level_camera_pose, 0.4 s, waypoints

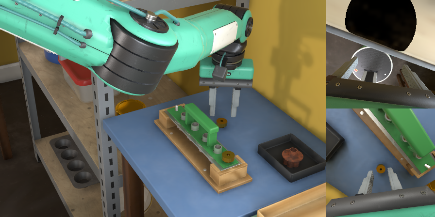R 134 621 946, 0 100 1, -100 0 9, 35. L -253 509 1043, 0 100 0, 62 0 -78, 110. Base. Camera 666, 0 55 84, 100 0 0
R534655486500600501400500509035 L437627511500600500562500422110 B500500500

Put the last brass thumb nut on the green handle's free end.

R533662486501600500400501509035
